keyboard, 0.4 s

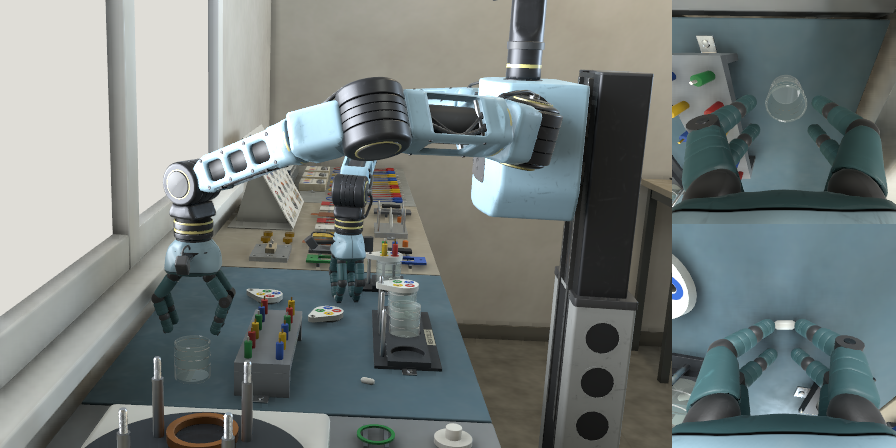R 38 498 1550, -1 100 0, -21 0 98, 19, tips 19 -17 131, 19 19 131, -19 16 131, -19 -16 131. L -207 418 1136, 0 100 0, -100 0 3, 57, tips 19 37 131, 19 -36 131, -19 -36 131, -19 37 131. Base. Camera 1313, 1 22 98, 100 -3 0

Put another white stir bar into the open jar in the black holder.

R> d5 r42 s10 x16 thumb 0 3 0 index 0 -2 0 middle 0 -2 0 ring 0 2 -1 L> a1
